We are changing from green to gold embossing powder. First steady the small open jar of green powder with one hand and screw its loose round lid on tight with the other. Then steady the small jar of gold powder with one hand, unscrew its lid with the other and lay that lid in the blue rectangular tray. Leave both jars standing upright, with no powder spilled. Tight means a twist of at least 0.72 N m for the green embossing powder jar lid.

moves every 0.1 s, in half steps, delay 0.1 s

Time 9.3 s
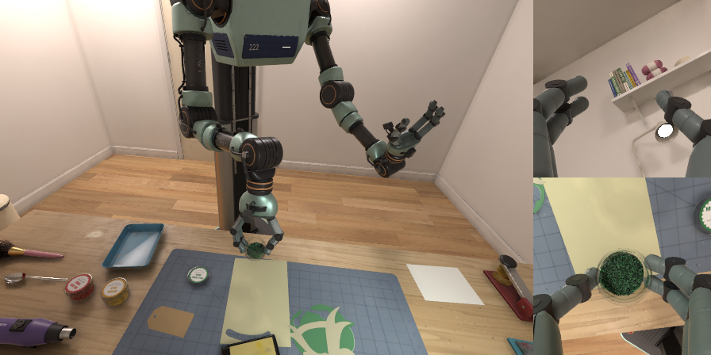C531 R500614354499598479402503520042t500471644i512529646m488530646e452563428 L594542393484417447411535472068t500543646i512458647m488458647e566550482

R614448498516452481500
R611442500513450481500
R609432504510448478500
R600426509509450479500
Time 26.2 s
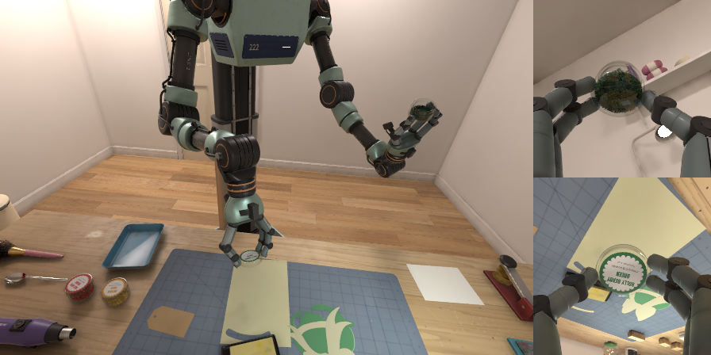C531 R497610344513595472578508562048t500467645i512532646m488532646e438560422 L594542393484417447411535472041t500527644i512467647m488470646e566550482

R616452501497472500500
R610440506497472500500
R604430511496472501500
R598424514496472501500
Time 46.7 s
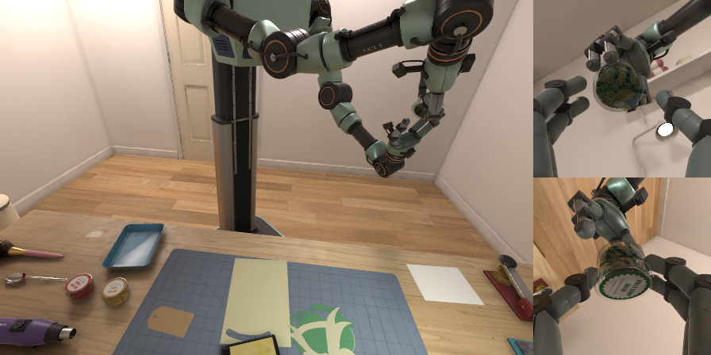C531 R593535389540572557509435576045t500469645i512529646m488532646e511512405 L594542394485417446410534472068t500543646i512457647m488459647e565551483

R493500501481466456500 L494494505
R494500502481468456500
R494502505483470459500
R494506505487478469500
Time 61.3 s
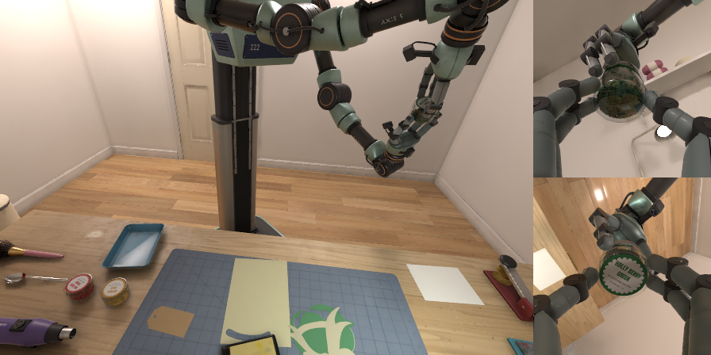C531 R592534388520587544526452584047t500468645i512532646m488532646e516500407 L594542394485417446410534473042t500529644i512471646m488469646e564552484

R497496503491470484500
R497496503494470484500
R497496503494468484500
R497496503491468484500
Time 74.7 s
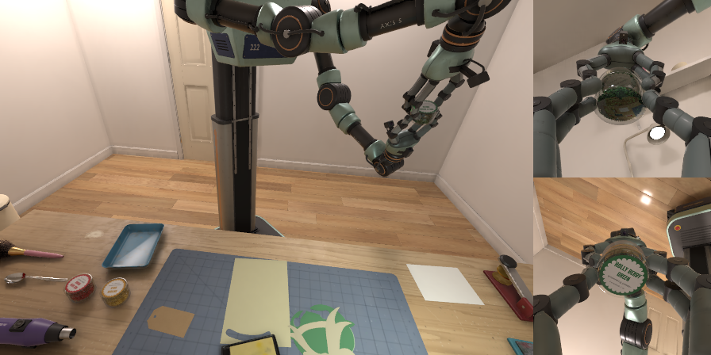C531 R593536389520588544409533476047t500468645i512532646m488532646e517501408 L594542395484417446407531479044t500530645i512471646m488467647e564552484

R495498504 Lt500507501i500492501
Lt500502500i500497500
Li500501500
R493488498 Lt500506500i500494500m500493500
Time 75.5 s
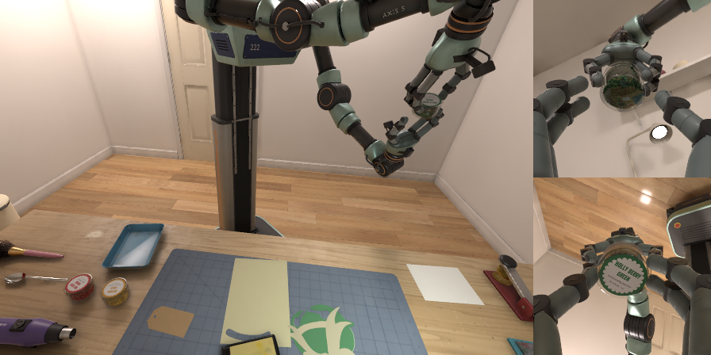C531 R591530384521588543407531481047t500468645i512532646m488532646e516498406 L594542395485417446408532477066t500542646i512459647m488459647e564552484

R443520415497532505500
R445548423487530506500
R455556447472524508500
R462556464461520507500
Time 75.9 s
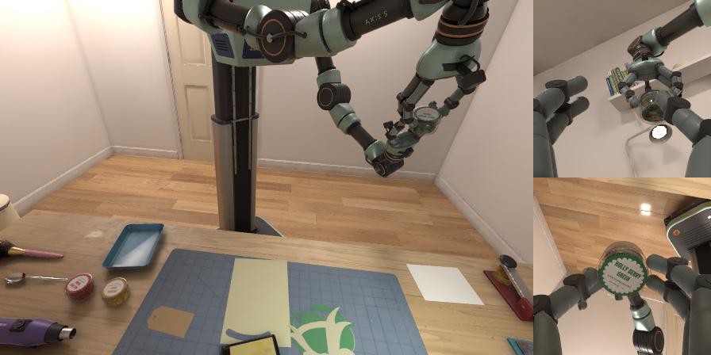C531 R580536366525591532403526501047t500468645i512532646m488532646e510504399 L594542394485417446408532477067t500543646i512458647m488458647e564552484

R461566473454524510500
R454576471448530516500
R444584469457530511500
R435590466472524501500
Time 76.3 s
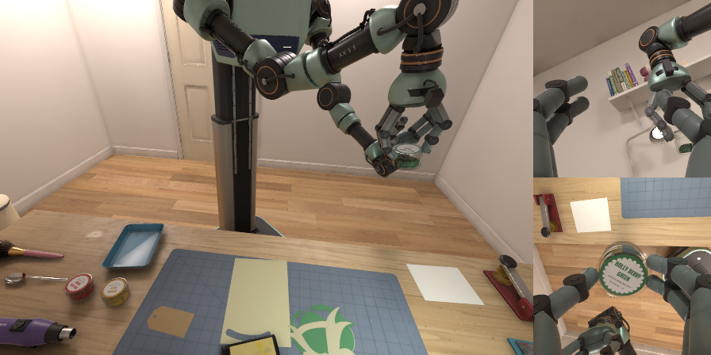C531 R571552358520598495403520512047t500468645i512532646m488532646e507525410 L594542395485417446408532477067t500543646i512458647m488458647e564552484

R425596467480518496500 L497498500
R420592471484514490500
R415590478488512489500
R412586483492508494500
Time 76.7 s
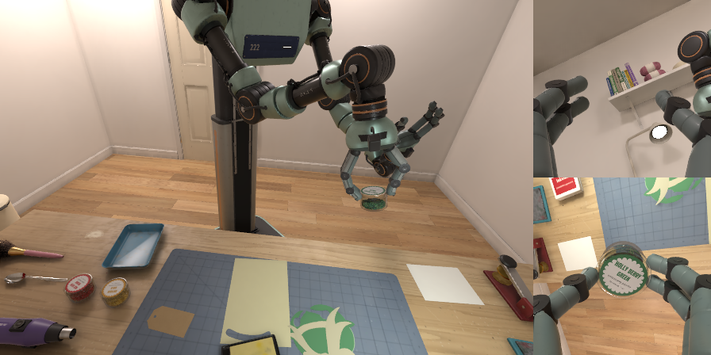C531 R554572351523595478406527521047t500468645i512532646m488532646e495544419 L594542394485417446408532477067t500543646i512458647m488458647e564552484

R407584487494506500500
R406580491497504505500
R405572497498504507500
R399570502500502506500
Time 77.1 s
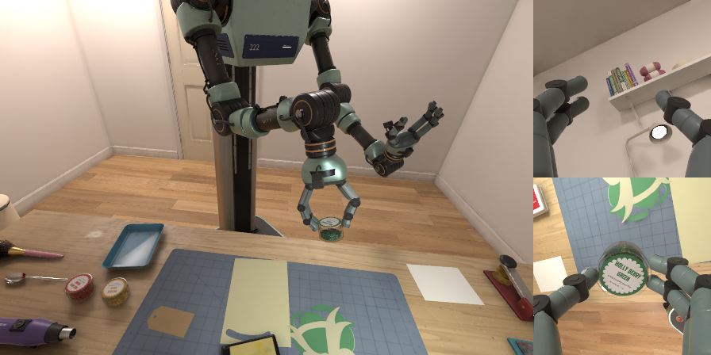C531 R534590348521594474407527524047t500468645i512532646m488532646e476556422 L594542394485417446408532477067t500543646i512458647m488458647e564552484

R392564506501500507500
R391554511501500507500
R390550515511498509500
R392544518522498513500
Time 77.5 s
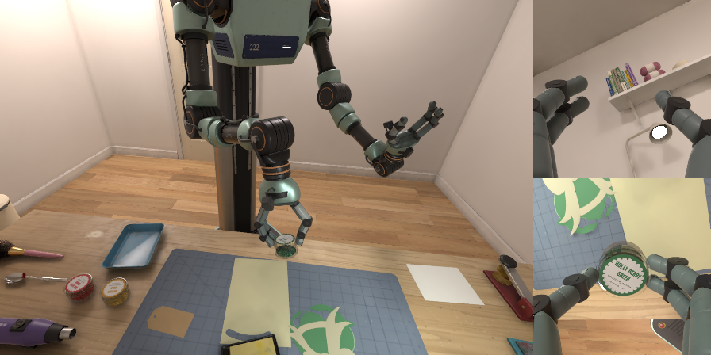C531 R510604349516596475406522525047t500468645i512532646m488532646e455562425 L594542394485417446408532477067t500543646i512458647m488458647e564552484

R403538519529500515500
R415540520531502518500
R435544519524504516500
R453548516513506512500
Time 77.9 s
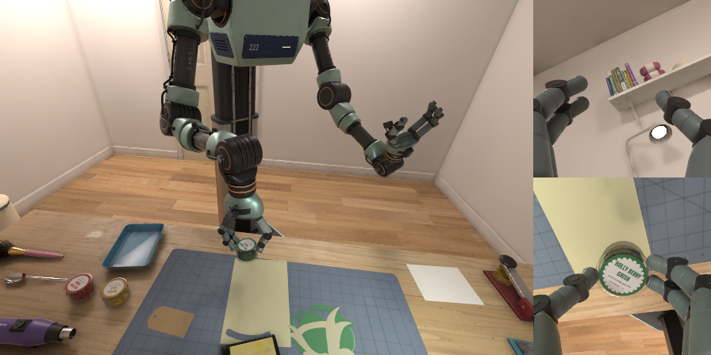C531 R490614353505600495404506528047t500468645i512532646m488532646e440560420 L594542394485417446408532477067t500543646i512458647m488458647e564552484

R472548511506506508500
R490544506503506503500
R498532504
R500522503498502501500
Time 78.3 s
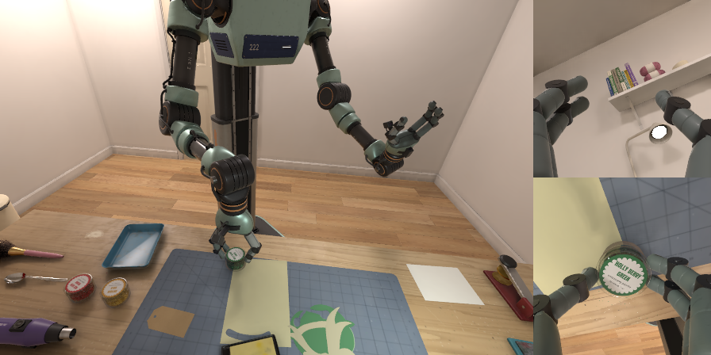C531 R485625355500600501405500533047t500468645i512532646m488532646e439560420 L594542394485417446408532477067t500543646i512458647m488458647e564552484

R500512503
hold
hold
hold
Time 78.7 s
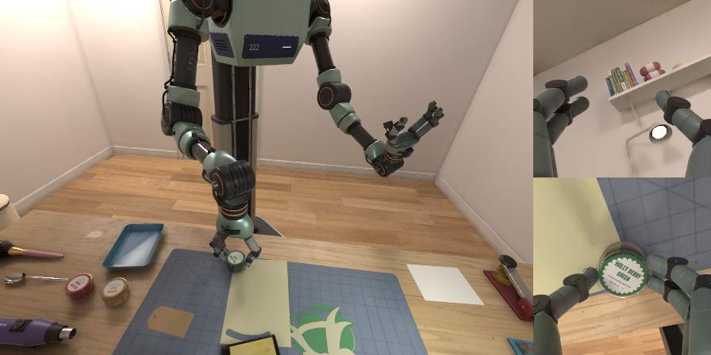C531 R484627355499600500406500533047t500468645i512532646m488532646e440560421 L594542394485417446408532477067t500543646i512458647m488458647e564552484

hold
L500498503499494498500
L501498504499494496500
hold
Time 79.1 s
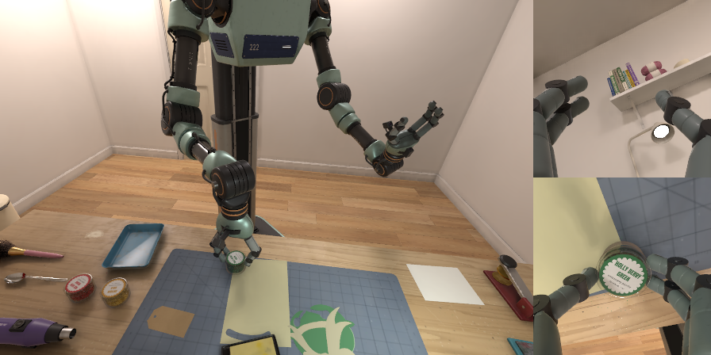C531 R485627355499600500406500533047t500468645i512532646m488532646e440560421 L594542394485417446409533475067t500543646i512458647m488458647e564552484

hold
Rt500531490m500473491
Rt500526492i500478493m500477492
Rt500511498i500490498m500490498
Rt500500499i500501500m500501500
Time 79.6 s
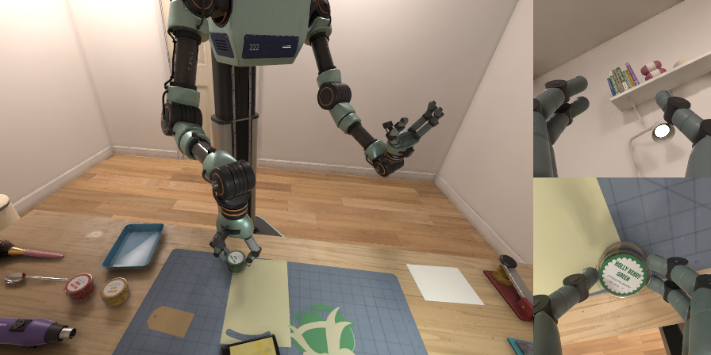C531 R485627355499600500406500533047t500468645i512531646m488531646e440560421 L594542394484417446409534475067t500543646i512458647m488458647e565552484

Rt500499500i500502501m500502501
Rt500498500i500503500m500503500
Rt500497500i500503500m500503500
Ri500503500m500503500
hold
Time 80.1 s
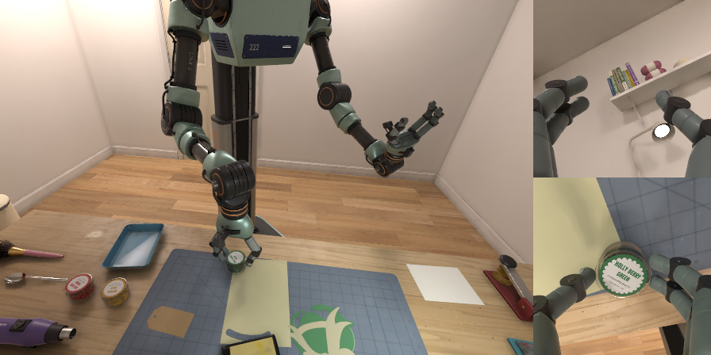C531 R484627355499600500406499533054t500464645i512535646m488535647e440560421 L594542394484417446409534475067t500543646i512458647m488458647e565552484

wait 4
R503498500t500499501
hold
hold
R501496502
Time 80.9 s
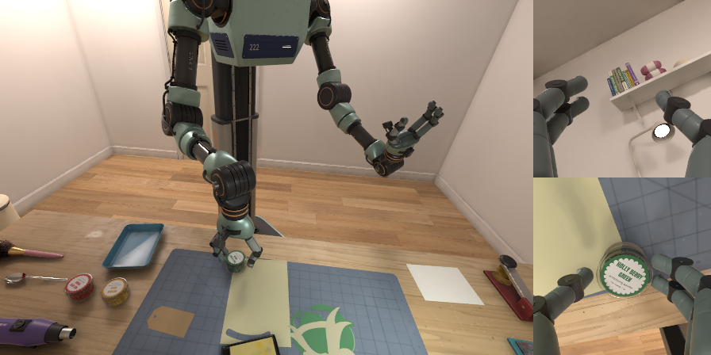C531 R485627355499600500406500533058t500462646i512537647m488537647e441560421 L594542394484417446409534475067t500543646i512458647m488458647e564552484

R501492502 L500492503e502492496
R500482503e502484499 L500482503e502482496
R500476503e500476497 L500474503e502474496
R498478501e502478499 L498478504e502476496
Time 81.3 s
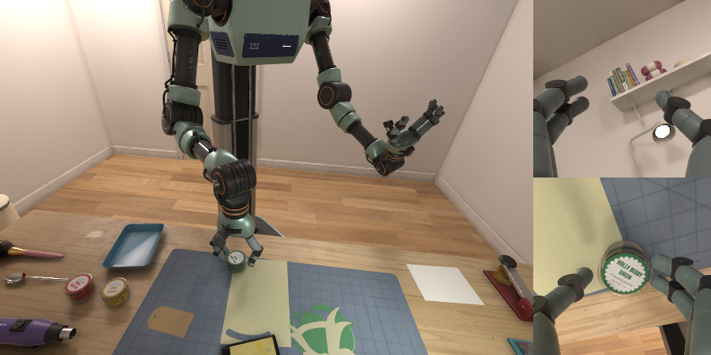C531 R485626355499600500406500533058t500462646i512537647m488537647e441559421 L594541394484417446409534475067t500543646i512458647m488458647e564550484

Le502488496
hold
R500498503
L500496503
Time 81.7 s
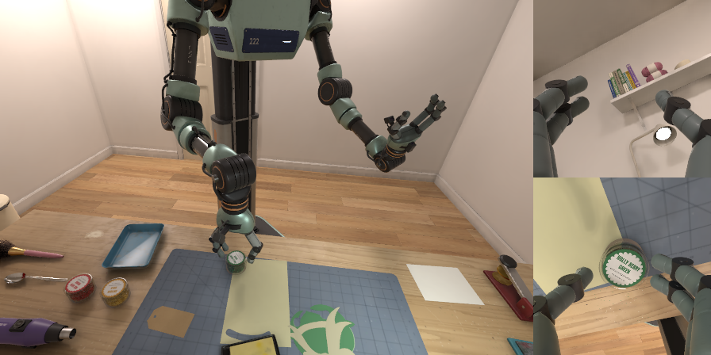C531 R485623355499600500406499533058t500462646i512537647m488537647e441556420 L594538394485417446409533475067t500543646i512458647m488458647e565548484

hold
R500492503t500495500i500506500m500506500
R498476501502498499500t500494500
R485462497
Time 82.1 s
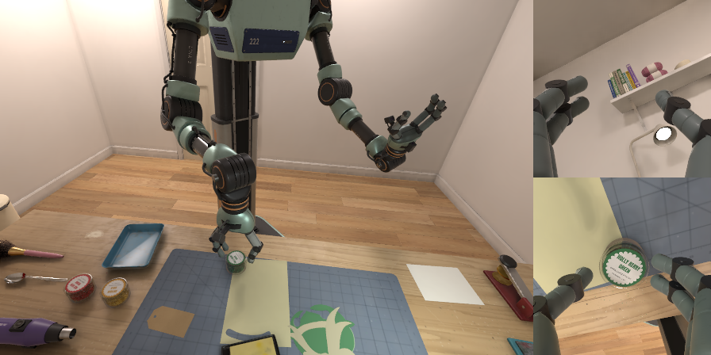C531 R485623355499600500406500533060t500461646i512538647m488538647e441556421 L594538394484417446409534475067t500543646i512458647m488458647e564548484

R454456489497496500500
R422458482490494498500
R397462478476488497500m500501500
R383466474465480499500
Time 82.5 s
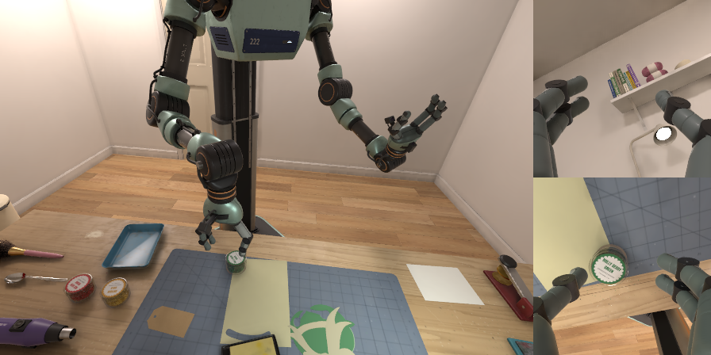C531 R476614352500600497405501530069t500456646i512542647m488542647e429553418 L594538394484417446409533475067t500543646i512458647m488458647e564548484

R382472472464478504500
R389482468475486508500
R391500464498508504500
R395516460519532497500
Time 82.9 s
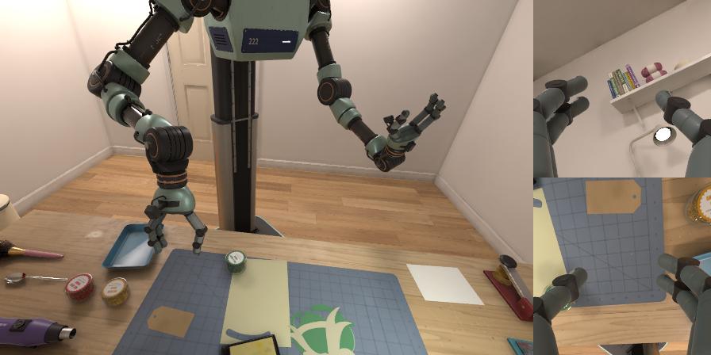C531 R450609345500597474401504516070t500456646i512542647m488543647e398535418 L593538395484417446409534475067t500543646i512458647m488458647e565548484

R403522457528552492500
R411522460532562491500
R424514470525556492500
R440508475515544495500
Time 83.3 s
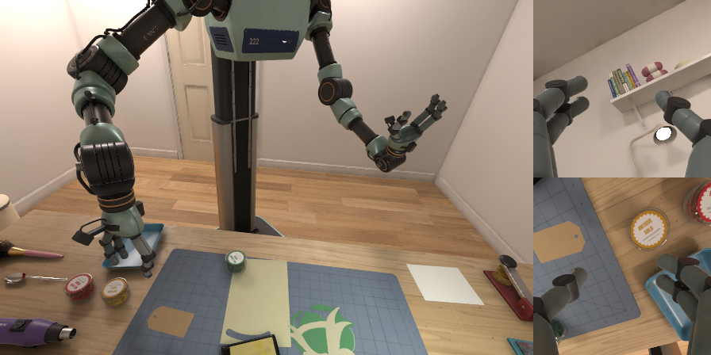C531 R429613336499600493413502549070t500456646i512542647m488543647e398529409 L594538394484417446409534475067t500543646i512458647m488458647e565548484

R457506484507528499500
R475506492503516500500
R486504499498508501500
hold
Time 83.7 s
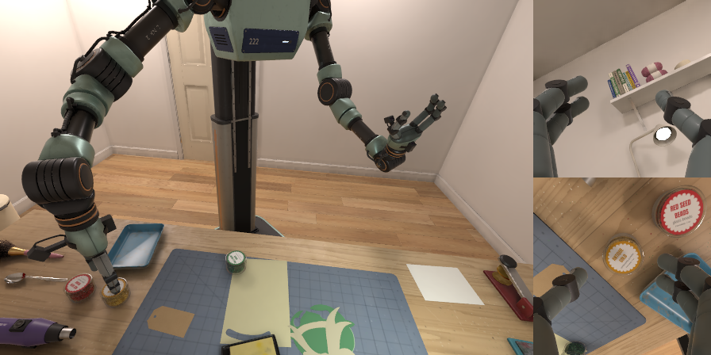C531 R419616332501600501427500569070t500456646i512542647m488543647e403529405 L594538394484417446409534475067t500543646i512458647m488458647e564548484

hold
hold
R507524502500506500500t500503500i500498500m500498500
R510550502500510500500t500513498i500490499m500490499
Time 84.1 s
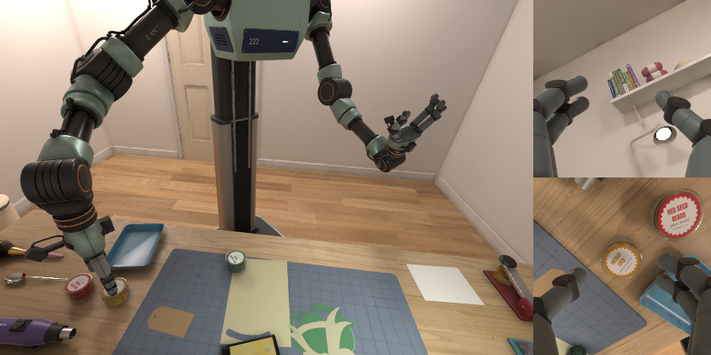C531 R418616332500600500428500570070t500456646i512542647m488543647e403529405 L594538394484417446409534475067t500543646i512458647m488458647e565548484

R511554504498512501500t500505500i500496500m500496500
R505540503498512501500t500499500i500501500m500500501
R501520504i500503500m500503500
Rm500502500
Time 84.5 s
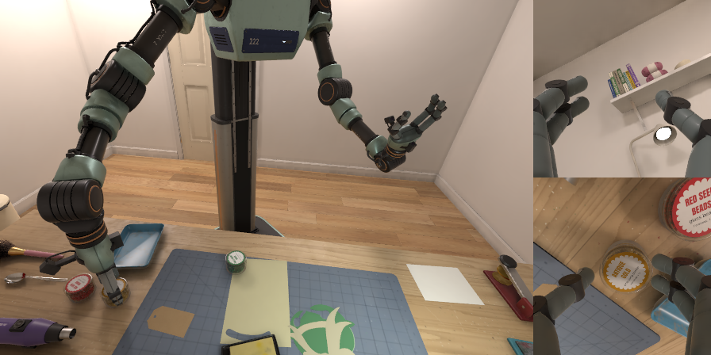C531 R420627332500600500435500576059t500462645i512538646m488538647e411536404 L594538394484417446409534475067t500543646i512458647m488458647e565548484

Ri500501500
Rt500504500i500496500m500496500
Rt500512500i500488500m500488500
Rt500512500m500488500
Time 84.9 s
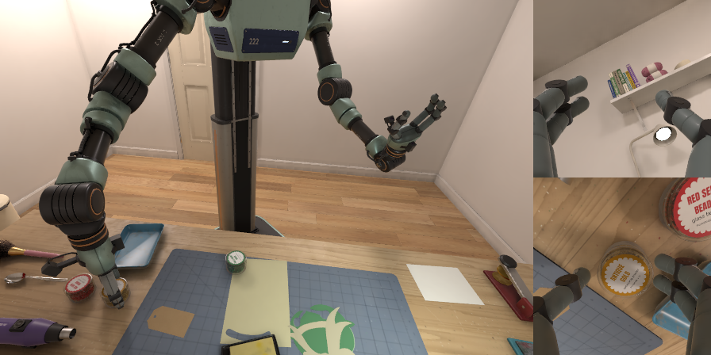C531 R419628332500600500435500576062t500460646i512539646m488539647e411536404 L594538394484417446409534475067t500543646i512458647m488458647e565548484

Rt500503500i500498500m500497500
Rt500514496i500491498m500490497
Rt500526491i500482495m500481495
Rt500532488i500476493m500475493
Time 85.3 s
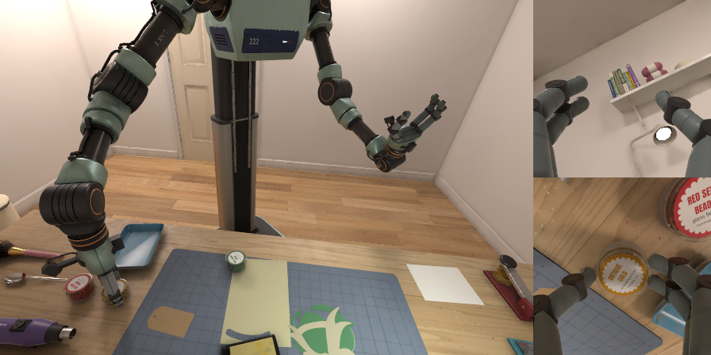C531 R420628332500600500435500576051t500465646i512533647m488534647e411536404 L594538394484417446409534475067t500543646i512458647m488458647e565548484

hold
Rt500532488i500474493m500473492
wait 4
R501496504
hold
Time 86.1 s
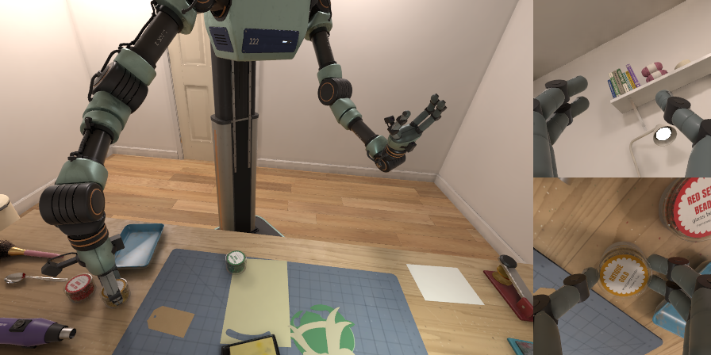C531 R420628332500600500435500576047t500468645i512532646m488533646e411536404 L594538394484417446409534475067t500543646i512458647m488458647e565548484

hold
hold
R497478500500496500500
R497456497497490500500
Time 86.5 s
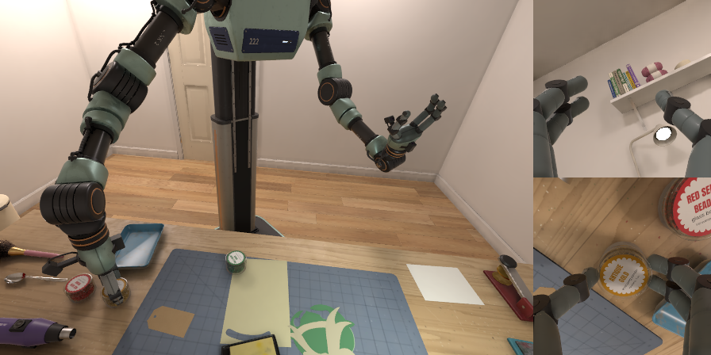C531 R420627332500600500435500576047t500468645i512532646m488533646e411536404 L594538394484417446409534475067t500543646i512458647m488458647e565548484

R516436500492476499500
R544426505486460502500
R575434507474448506500
R599448505465442509500
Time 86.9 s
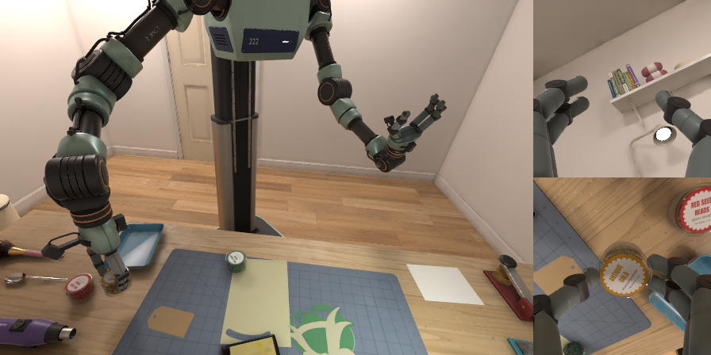C531 R426614331500600491419505558047t500468645i512532646m488533646e401530407 L594538394484417446409534475067t500543646i512458647m488458647e565548484

R615460502468454509500
R623466500475472505500
R622474498486490496500
R622480498495502491500
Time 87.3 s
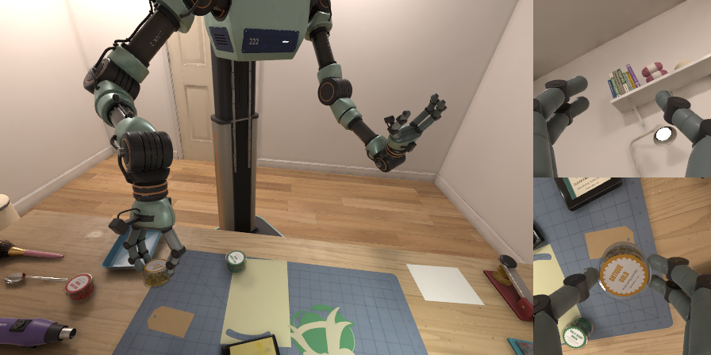C531 R451606331500595470405510531047t500468645i512532646m488533646e403535412 L594538394484417446409533475067t500543646i512458647m488458647e565548484

R622486501498506488500
R622492504500506487500
R624494507502506487500
R624492507501506489500
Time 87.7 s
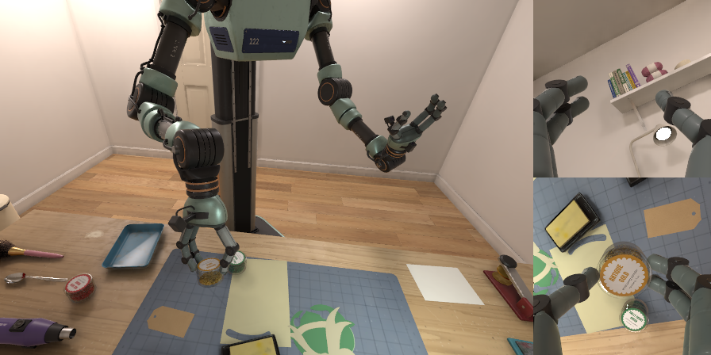C531 R478604331508595469408519535047t500468645i512532646m488533646e424548413 L594538394484417446409534475067t500543646i512458647m488458647e564548484

R621484510501504489500
R619476514502502490500
R616464516501500492500
R612450517501500492500
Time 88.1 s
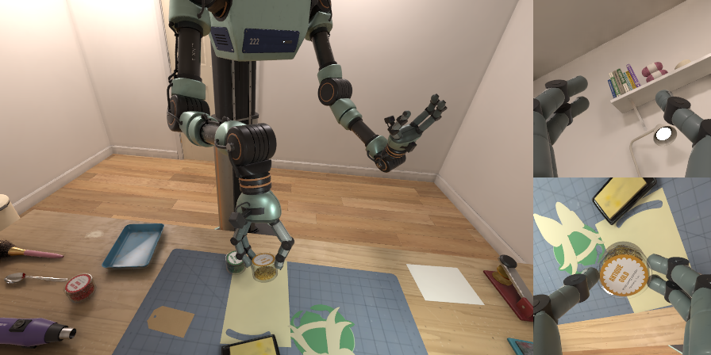C531 R505600333514595471411525538047t500468645i512532646m488533646e448554414 L594538394485417446409533474067t500543646i512458647m488458647e564548484

R608440521501498492500
R603434522502498493500
R597428525502498493500
R594426527502496493500
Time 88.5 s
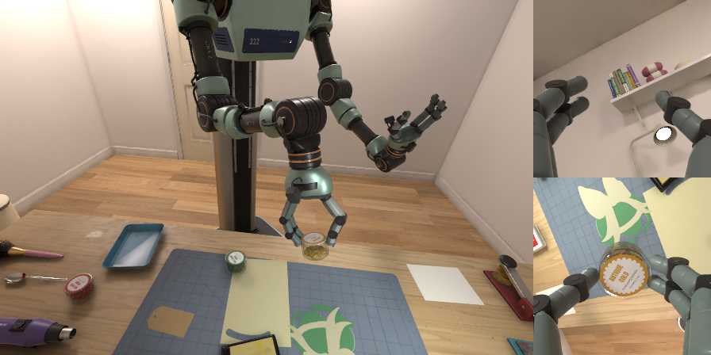C531 R529587337519594472412529537047t500468645i512532646m488533646e468552414 L594538394485417446409533474067t500543646i512458647m488458647e564548484

R593420532502494493500
R588418535502496496500
R585416538502496496500
R580414542502494496500
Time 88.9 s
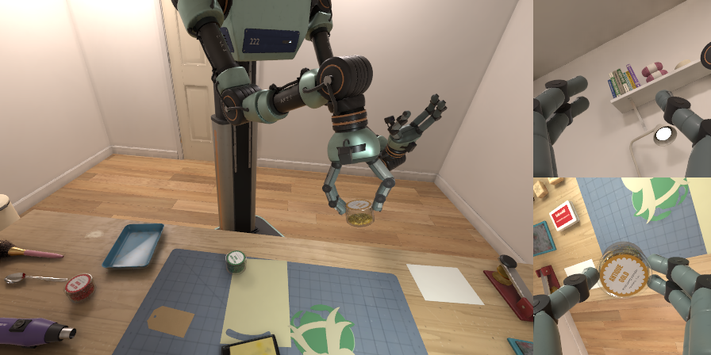C531 R549570344524593474412532535047t500468645i512532646m488533646e485545416 L594538394485417446409533475067t500543646i512458647m488458647e564548484

R574414544505490493500
R573408548511488491500
R566408549517482496500
R559412547524476501500
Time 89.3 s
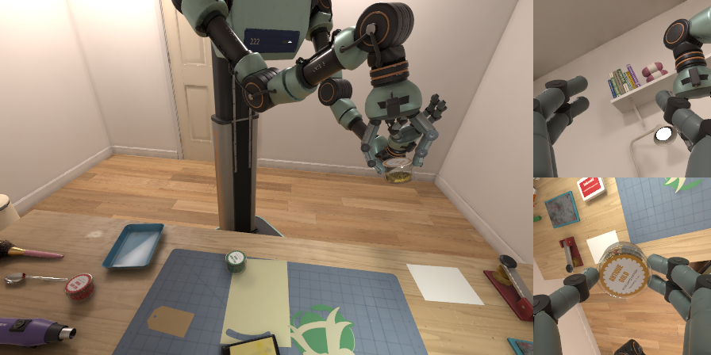C531 R566551354530593482411535530047t500468645i512532646m488533646e500535417 L594538395485417446409533474067t500543646i512458647m488458647e564548484

R551422541537470497500
R536442533549468495500
R525450529548474498500
R518458527541484502500
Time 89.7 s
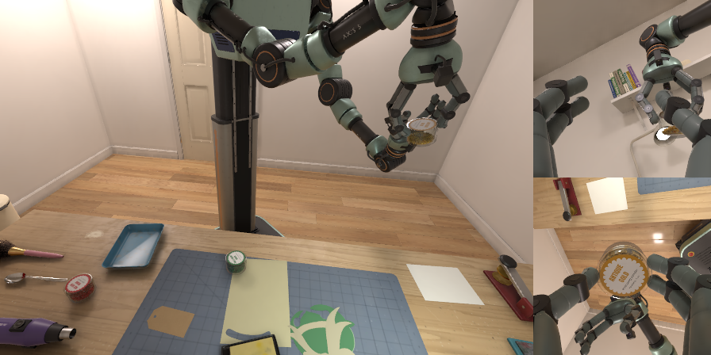C531 R577537363531594516406528519047t500468645i512532646m488533646e507517406 L594538395485417446409533474067t500543646i512458647m488458647e564548484

R519462528534488503500
R528454545528490505500
R539446567519494510500
R542458580510500512500
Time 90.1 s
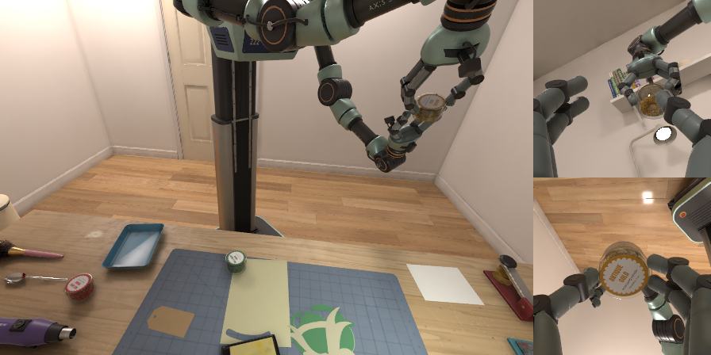C531 R583527371525588541403520517047t500468645i512532646m488533646e510498399 L594538394484417446409533475067t500543646i512458647m488458647e564548484

R540484581506506510500
R530510566505508509500
R517528548
R508530530
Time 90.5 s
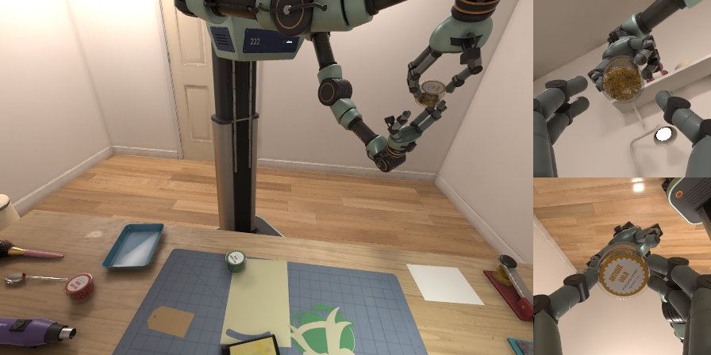C531 R592526387519588544403511521047t500468645i512532646m488533646e516491405 L594538395485417446409533474067t500543646i512458647m488458647e564548484

R503526519
R499514511
R498504507
hold
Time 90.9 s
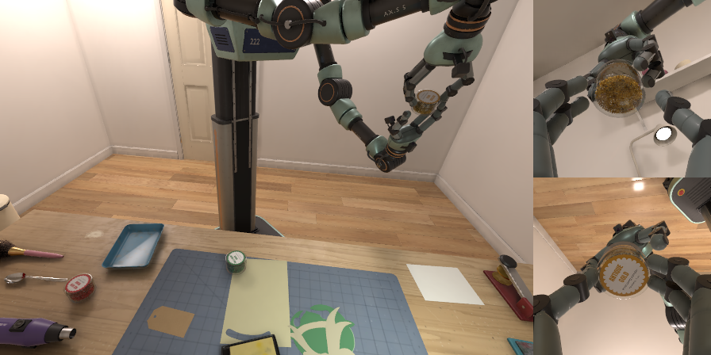C531 R593531390520587544403511521047t500468645i512532646m488533646e517497408 L594538394485417446409533475067t500543646i512458647m488458647e564548484

hold
hold
hold
R494498502
R491500502
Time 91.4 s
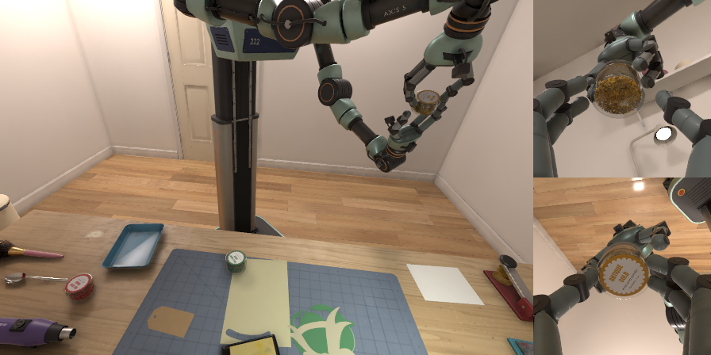C531 R593531390520588544403511521047t500468645i512532646m488533646e517497408 L594538394485417446409533475067t500543646i512458647m488458647e564548484

R491500502
hold
hold
R496496501 Lt500498500i500503500m500502500
Lt500491500i500509500m500509500
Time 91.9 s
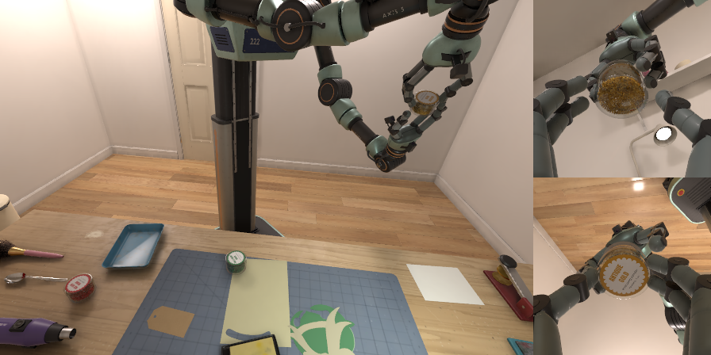C531 R593531390520587544403511521047t500468645i512532646m488533646e517498408 L594538394485417446409533475067t500543646i512458647m488458647e564548484

Lt500488500i500512500m500512500
Lt500488500i500512500m500512500
Lt500488500i500512500m500512500
Lt500494498i500504499m500504499
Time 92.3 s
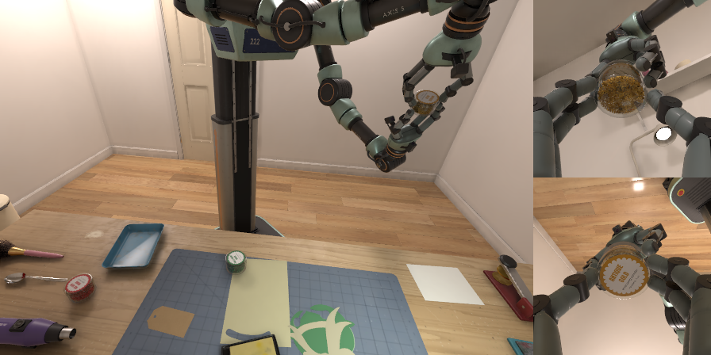C531 R593531390520588544403511521047t500468645i512532646m488533646e517498408 L594538394485417446409533475047t500533646i512468647m488468647e564548484

Rt500531489i500474492 Lt500482494i500513496m500513496
Lt500470488i500522493m500522493
Lt500468487i500524492m500524492
Lt500467487i500526492m500526492
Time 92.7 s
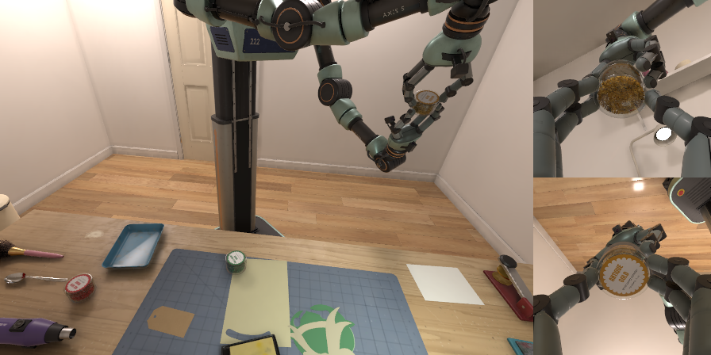C531 R593531390520587544403511521047t500468645i512532646m488533646e517498408 L594538394485417446409533475044t500530645i512470647m488470647e564548484

hold
Lt500468487
hold
hold
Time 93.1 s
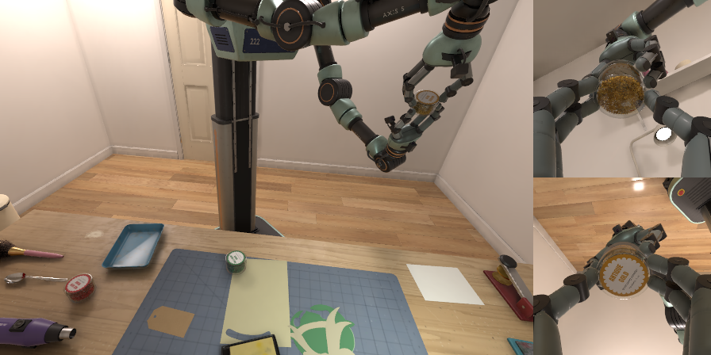C531 R593531390520587544403511521047t500468645i512532646m488533646e517498408 L594538394485417446409533474043t500530645i512470646m488470646e564548484

hold
hold
L495496504
hold
hold
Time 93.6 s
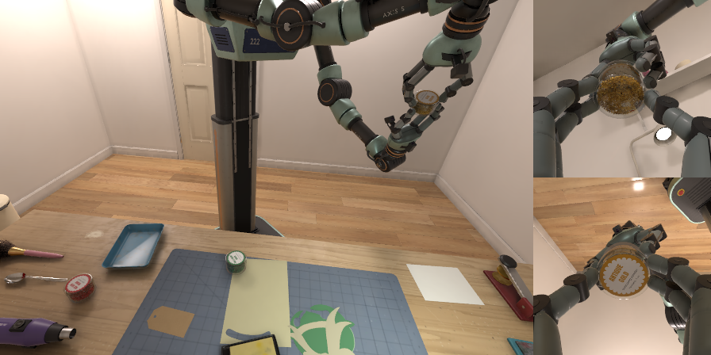C531 R593531390520587544403511521047t500468645i512532646m488533646e517498408 L594538395485417446409533474043t500530645i512470646m488470646e564548484

hold
hold
hold
R495496504496486493500
